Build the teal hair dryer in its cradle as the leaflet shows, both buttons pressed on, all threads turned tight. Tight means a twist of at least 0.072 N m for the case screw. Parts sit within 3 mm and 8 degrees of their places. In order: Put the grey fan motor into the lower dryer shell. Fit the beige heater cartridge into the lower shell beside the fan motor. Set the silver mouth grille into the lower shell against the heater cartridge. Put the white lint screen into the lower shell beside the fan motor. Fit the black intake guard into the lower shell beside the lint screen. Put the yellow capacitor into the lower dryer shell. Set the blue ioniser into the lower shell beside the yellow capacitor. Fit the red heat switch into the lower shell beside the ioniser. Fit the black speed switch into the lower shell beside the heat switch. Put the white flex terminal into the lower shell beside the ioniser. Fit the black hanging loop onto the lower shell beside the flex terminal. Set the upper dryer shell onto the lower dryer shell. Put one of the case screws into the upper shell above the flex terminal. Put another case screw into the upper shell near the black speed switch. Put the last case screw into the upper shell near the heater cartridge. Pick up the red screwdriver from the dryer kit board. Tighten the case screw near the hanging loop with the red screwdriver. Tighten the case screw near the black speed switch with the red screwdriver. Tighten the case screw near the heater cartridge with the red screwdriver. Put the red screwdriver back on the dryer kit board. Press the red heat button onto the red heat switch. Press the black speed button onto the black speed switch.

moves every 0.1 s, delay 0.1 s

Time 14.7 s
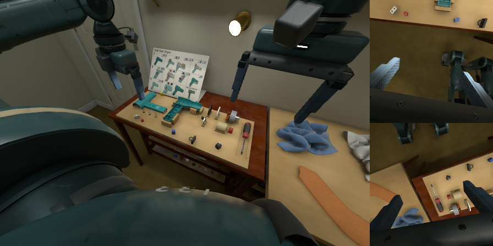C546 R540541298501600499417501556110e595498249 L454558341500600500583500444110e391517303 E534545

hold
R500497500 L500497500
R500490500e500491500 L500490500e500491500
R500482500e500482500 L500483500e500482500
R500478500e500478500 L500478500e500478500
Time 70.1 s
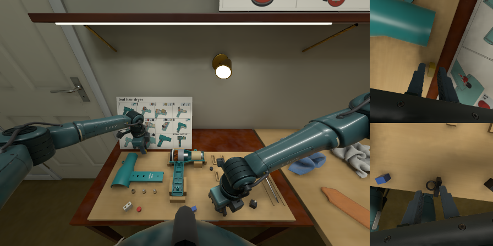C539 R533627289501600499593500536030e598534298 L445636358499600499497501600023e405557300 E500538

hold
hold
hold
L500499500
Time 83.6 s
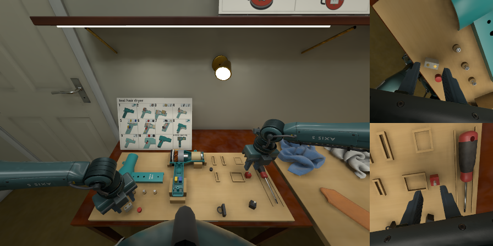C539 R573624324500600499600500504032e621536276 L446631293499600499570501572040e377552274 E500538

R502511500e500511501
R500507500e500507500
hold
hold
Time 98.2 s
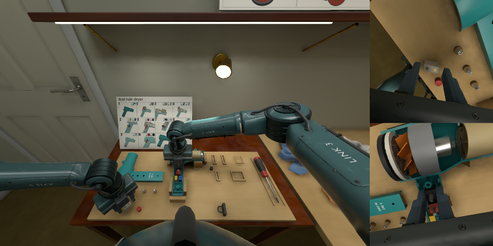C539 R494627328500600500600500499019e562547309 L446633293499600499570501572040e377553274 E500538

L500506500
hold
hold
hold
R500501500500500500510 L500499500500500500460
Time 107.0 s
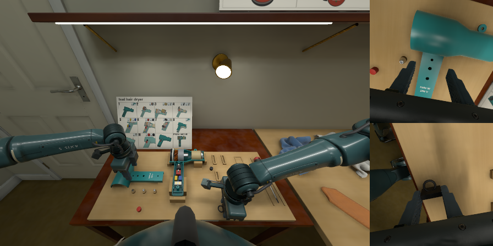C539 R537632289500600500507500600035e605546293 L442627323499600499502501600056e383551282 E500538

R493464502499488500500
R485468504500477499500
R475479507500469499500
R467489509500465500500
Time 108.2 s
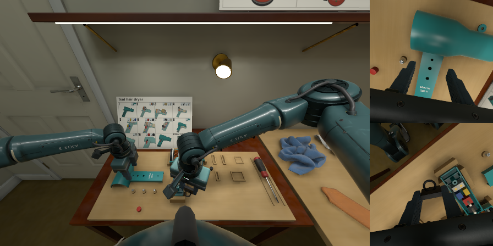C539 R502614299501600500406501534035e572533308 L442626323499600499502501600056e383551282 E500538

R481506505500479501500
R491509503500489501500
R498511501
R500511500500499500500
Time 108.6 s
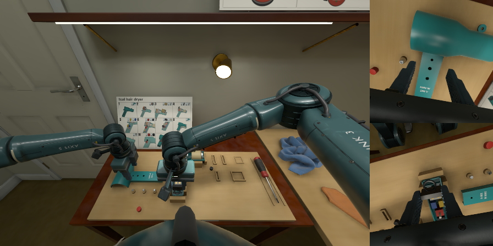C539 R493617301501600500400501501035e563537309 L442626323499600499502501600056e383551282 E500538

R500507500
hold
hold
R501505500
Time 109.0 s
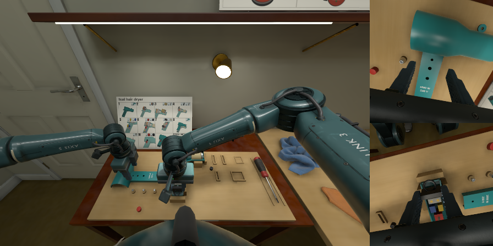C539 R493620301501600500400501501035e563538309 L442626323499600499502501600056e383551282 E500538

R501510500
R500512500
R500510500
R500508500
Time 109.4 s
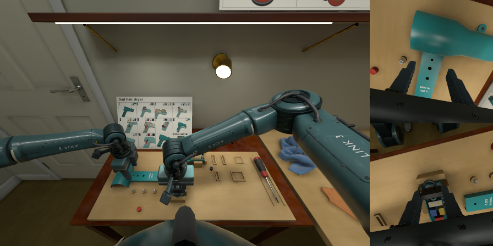C539 R494623301501600499400501501035e563540310 L442626323499600499502501600056e383551282 E500538

R500507500
R500507500
R500506500
hold
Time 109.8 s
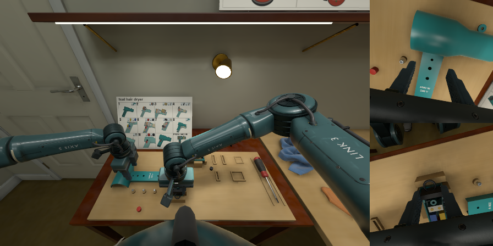C539 R494627301501600499400501501035e562542310 L442626323499600499502501600056e383551282 E500538

hold
L499509500
L499517500
L500522500
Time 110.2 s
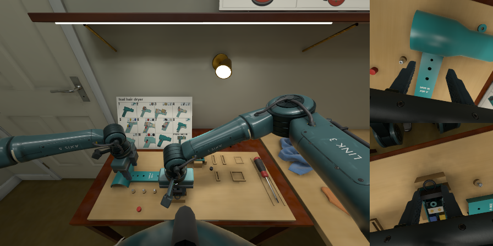C539 R493627301501600500400501501035e562542310 L442628323499600499502501600056e383552282 E500538

L500522500501500500500
L499518500
L500512500
hold
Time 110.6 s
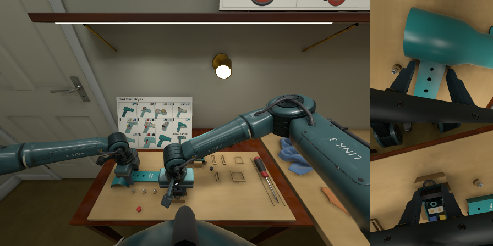C539 R494627301501600499400501501035e562542310 L442637323499600499502501600056e384556283 E500538

L500501500
hold
hold
R500500500500500500510 L500500500500500500460
R500500500500500500505 L500500500500500500460
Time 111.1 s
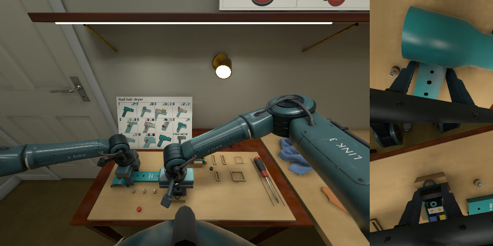C539 R494627301501600499400501501035e562542310 L442638322499600499502501600056e384556283 E500538

L500500500500500500460
L500500500500500500460
L500500500500500500490
L500500500500500500490
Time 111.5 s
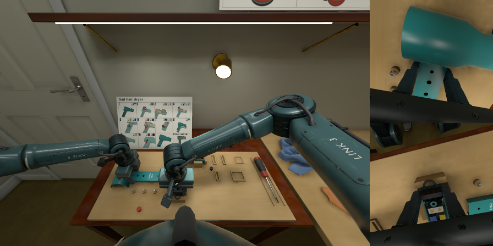C539 R494627301501600499400501501040e562542310 L442638322499600499502501600043e384556283 E500538

R500496500 L500497500500500500490
R500489500 L500491500
R504479500 L500481500
R512470502e516477498 L500470500e496484499
R524468504 L502460500500503500500
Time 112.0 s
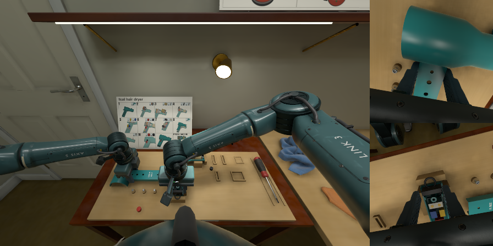C539 R494622301501600500400501501040e564539309 L442634322499600500502500600043e383554282 E500538

R539474506 L504454500500508500500
R548481508500500500500 L514460502499517500500
R551484508 L530475506499529501500
R552485508500500500500 L541488509500536501500
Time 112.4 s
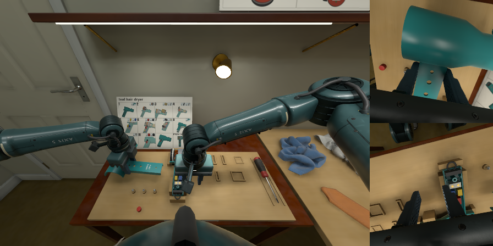C539 R510611304500600500400500501040e581531305 L445616323500600500516501599043e383547283 E500538

R552485509e550490472 L545495509500538500500
R551484509e545492469 L546498509500538500500
R550484508e543496466 L546499509500538500500
R551485508e540498463 L545499509500537499500
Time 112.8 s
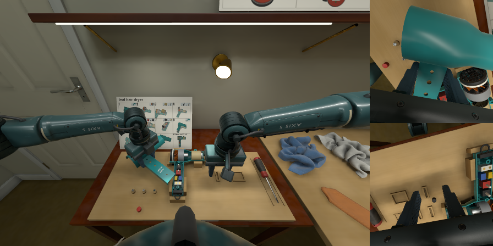C539 R535603308500600500400500501040e608527289 L467613327498600499572502570043e401546299 E500538

R551484508e537499461 L545498509500538499500
R548486508e531503463 L544499509501537500500
R544490507e524504467 L542501508501534500500
R532497505 L532505506500527499500
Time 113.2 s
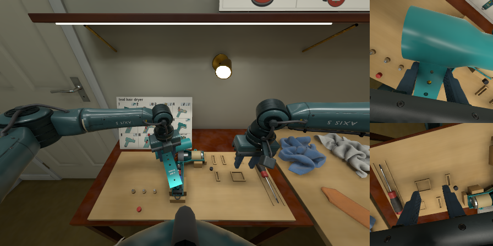C539 R556596311499600500400499501040e622528272 L486613331498600500598502520043e419547307 E500538

R516505503 L518509504500516499500
R504508502 L507511502500508500500
L501511501
L500509500
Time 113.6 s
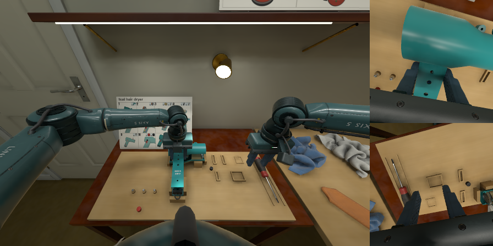C539 R563598312500600500400500501040e624529269 L493616332498600499600502499043e424548308 E500538

hold
hold
hold
R500500500501500500474 L500503501500500499500
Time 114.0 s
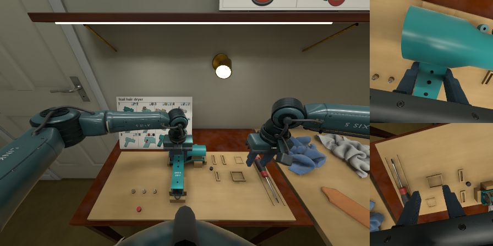C539 R563598312500600500400500501040e623529270 L493618332498600499600502498043e424550308 E500538

L499506501
R500500500500500500500 L499508501
L500507500
L501507500501500500500
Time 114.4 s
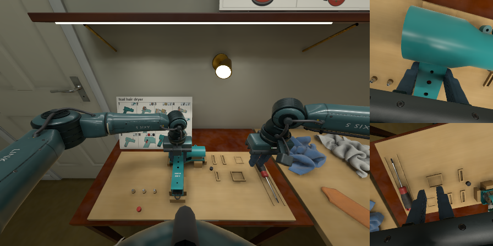C539 R563598312500600500400500501015e624529270 L493621333499600499600501498043e424551308 E500538

L500507500
hold
hold
L500500500
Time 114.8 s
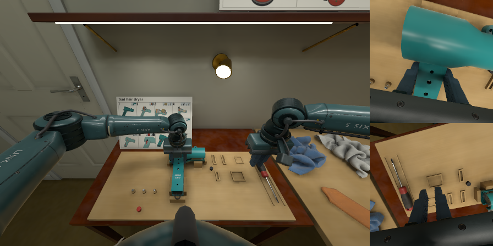C539 R563598312500600500400500501014e624529270 L493623333499600500600501498043e424552308 E500538

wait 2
L500503500
L500506500
L500507500
L500507500500500499500
L500506500
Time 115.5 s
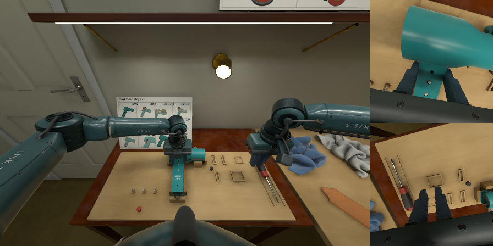C539 R563598312500600500400500501014e624529270 L493626333499600500600501498043e424554308 E500538

L500505500
L500503500
hold
hold
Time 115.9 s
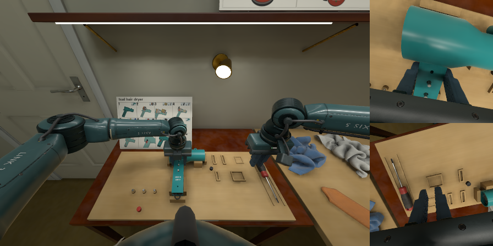C539 R563598312500600500400500501014e623529270 L493627333500600500600500498043e424554308 E500538

L500502500500500500510
L500502500500500500505
hold
hold
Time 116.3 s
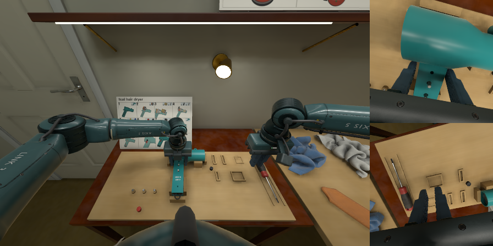C539 R563598312500600500400500501014e624529270 L493628333499600500600501498052e425555308 E500538

L500496500
L500490500
L499481499
L498471497
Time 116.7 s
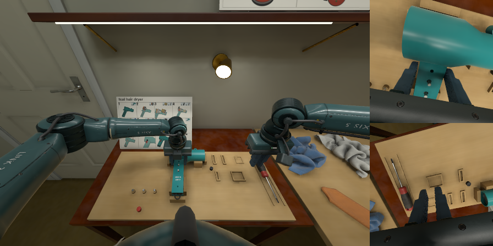C539 R563598312500600500400500501014e624529270 L493626333500600500600500498048e424554308 E500538

L491470489
L478480477
L468490468
L466497464e462493484
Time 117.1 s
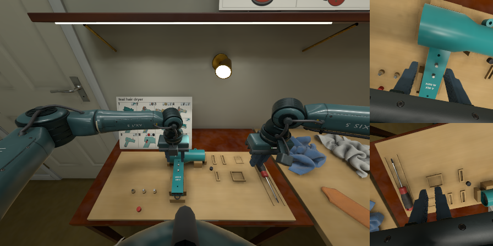C539 R563598312500600500400500501014e623529270 L486614326500600500600500498048e412547305 E500538

L466502464
L466505464499500501500
L472515470
L483528482
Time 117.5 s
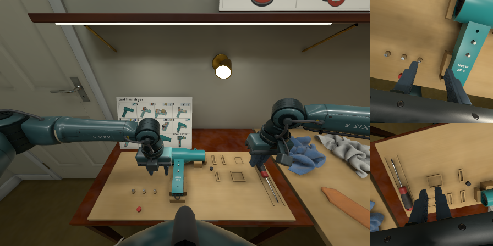C539 R563598312500600500400500501014e624529270 L472615310499600500600501498048e398547297 E500538

L492532492
L497525498
L499517500
L500513500
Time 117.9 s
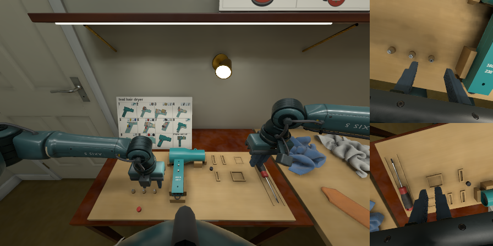C539 R563598312500600500400500501014e624529270 L468626307499600499600501498048e396552295 E500538

L501509500
L501504500
hold
hold
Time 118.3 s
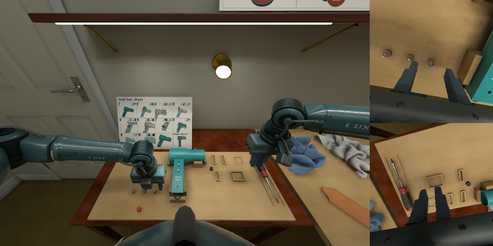C539 R563598312500600500400500501014e624529270 L468630307499600499600501498048e397554295 E500538

L499507500500500500473
L499514500
L500514500
L500510501
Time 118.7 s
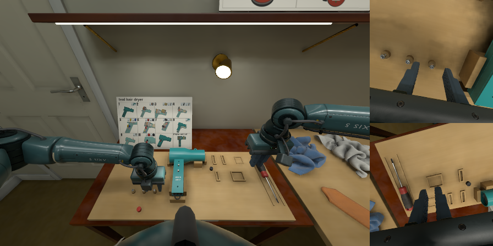C539 R563598312500600500400500501014e624529270 L468634307499600499600501498034e398557295 E500538

L500506500
L500502500
hold
hold
L500500500500500500479
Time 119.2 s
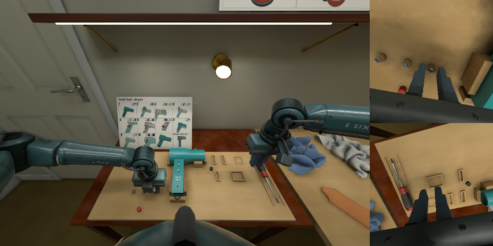C539 R563598312500600500400500501014e624529270 L468636307499600499600501498021e398557295 E500538

hold
hold
hold
hold
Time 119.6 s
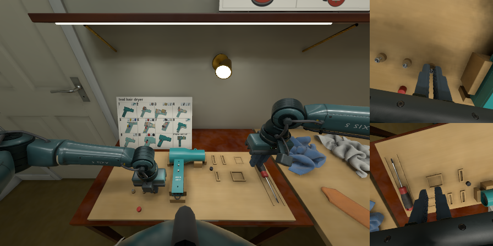C539 R563598312500600500400500501014e624529270 L468636307499600499600501498008e398557295 E500538

hold
L500497500
L500492500
L500482500
L500472500
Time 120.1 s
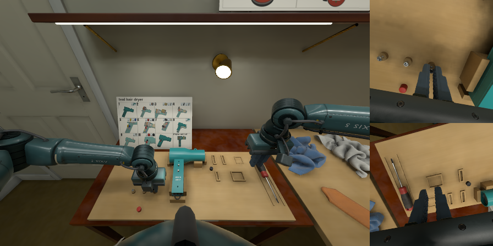C539 R563598312500600500400500501014e624529270 L468634307499600499600501498008e398557295 E500538

L504465500500502500500
L512461499500505500500e506477508
L525466498500509500500e518482515
L538479497500512500500e535490522
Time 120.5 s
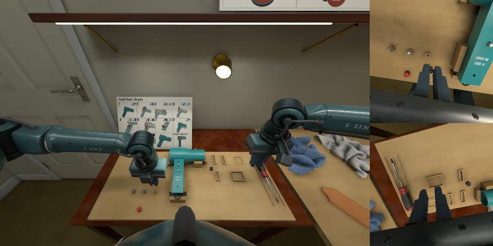C539 R563598312500600500400500501014e624529270 L472618307499600500600501493008e398549297 E500538

L544490497500512500500e542496523
L543495498500511500500e541501519
L533500499500509500500
L517508499500505500500
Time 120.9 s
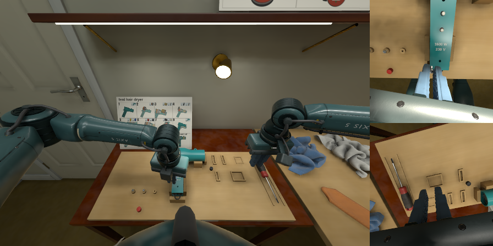C539 R563598312500600500400500501014e623529270 L490614306499600500597501476008e414546306 E500538

L506511500500502500500
L502511500
L501508500
L500504500
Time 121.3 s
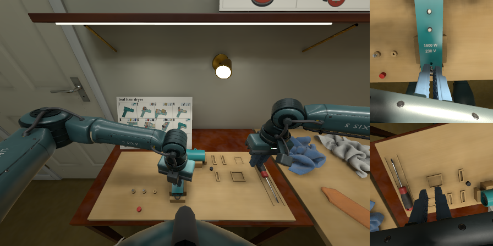C539 R563598312500600500400500501014e624529270 L493618305498600500596501472008e420549307 E500538

hold
hold
L499504500
L499507500
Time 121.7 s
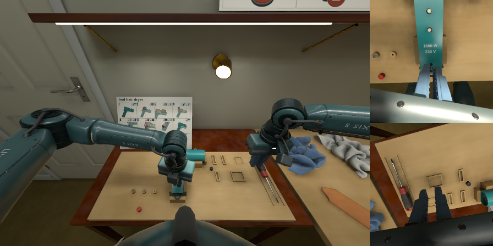C539 R563598312500600500400500501014e623529270 L493619305499600500596501473008e419550307 E500538

L499507500
L500505500
L500505500
L500505500
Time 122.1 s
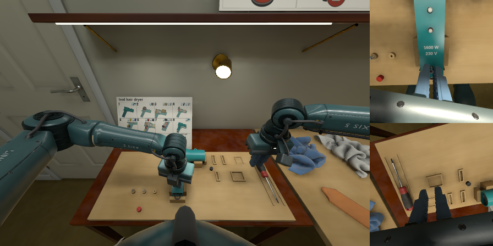C539 R563598312500600500400500501014e624529270 L493622305499600500596501473008e420551307 E500538

L500505500
L500505500
hold
hold
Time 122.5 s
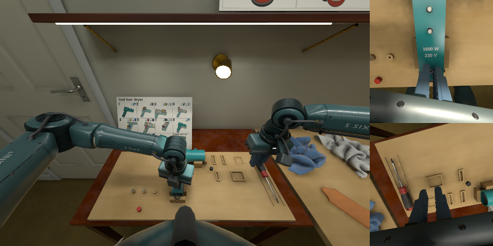C539 R563598312500600500400500501014e624529270 L493624305499600500596501473008e420552307 E500538

L500501500500500500513
hold
hold
hold
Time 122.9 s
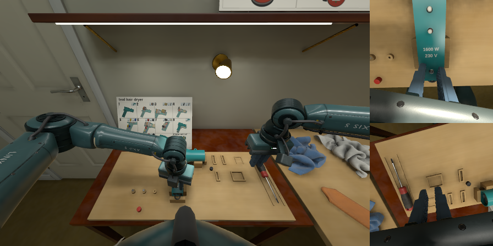C539 R563598312500600500400500501014e624529270 L493624305499600500596501473021e420552307 E500538

L500498500
L500493500
L497488500500499500500
L485486501500496500500
L470487501500493500500
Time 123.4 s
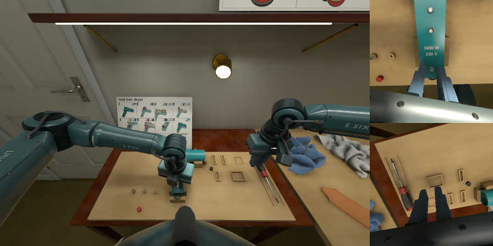C539 R563598312500600500400500501014e623529270 L491620305499600500597501474021e416550306 E500538

L458492501500492500500
L453497501500491500500
L451500502500491500500
L452504502499491500500
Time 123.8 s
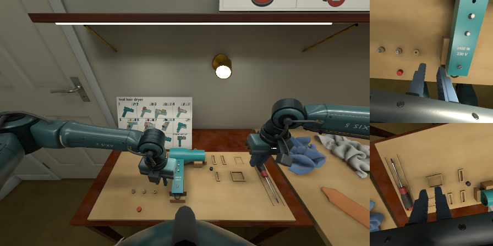C539 R563598312500600500400500501014e624529270 L473617306499600500599501487021e397548296 E500538

L460514502499492500500
L471523501500493500500
L485523501
L496519501
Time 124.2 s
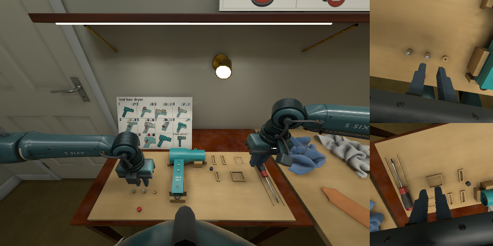C539 R563598312500600500400500501014e624529270 L457624307499600499600501498021e387550288 E500538

L500515501
L500512500e503501503
L500506500e501498502
Le501499501
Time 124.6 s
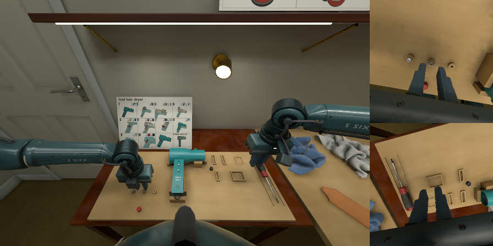C539 R563598312500600500400500501014e624529270 L457630307499600499600501498021e388552288 E500538

hold
hold
L500507500500499500500
L499514500
L499515500
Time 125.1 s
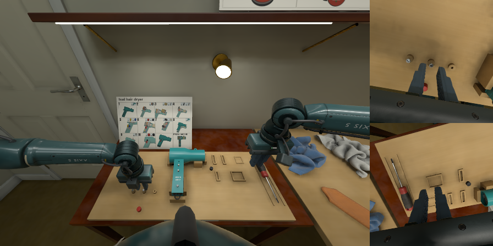C539 R563598312500600500400500501014e623529270 L457632307499600499600501499021e389553289 E500538

L500511500
hold
hold
hold
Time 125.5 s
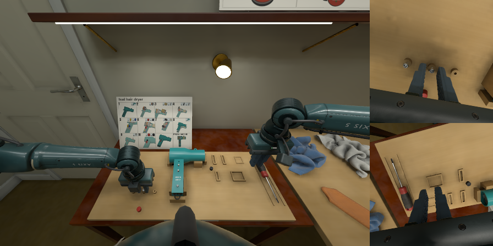C539 R563598312500600500400500501014e624529270 L457636307499600499600501499021e389554289 E500538

L500500500500500500479
hold
hold
hold
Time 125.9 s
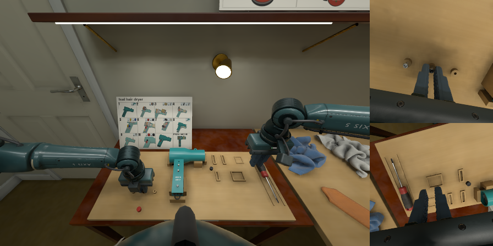C539 R563598312500600500400500501014e624529270 L457636307499600499600501499008e389554289 E500538

hold
hold
L500497500
L500491500
L500481500
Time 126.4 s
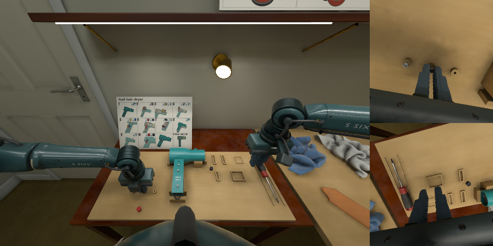C539 R563598312500600500400500501014e624529270 L457635307499600499600501499008e389554289 E500538

L500470500
L501460501
L503454501
L512460508
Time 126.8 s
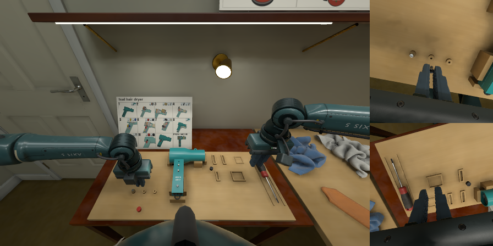C539 R563598312500600500400500501014e624529270 L457620307499600500600501499008e387549288 E500538

L527475520
L538489528
L541496530
L541499530
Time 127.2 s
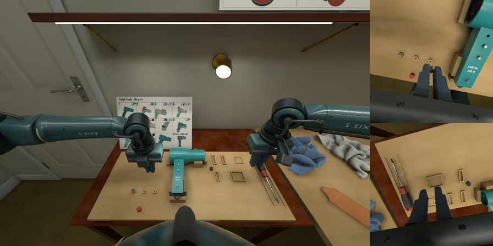C539 R563598312500600500400500501014e623529270 L470611316499600499600501499008e396544296 E500538

L541500531e542498523
L540503530501501500500
L537506528
L528510521
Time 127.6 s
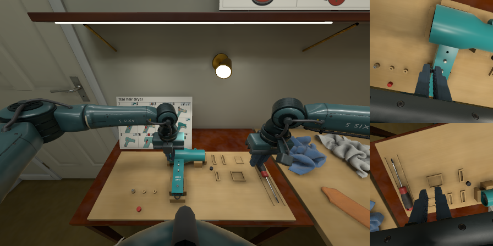C539 R563598312500600500400500501014e623529270 L487611329498600499600502498008e415544306 E500538

L514514511
L504515504
L501513501
L500509500
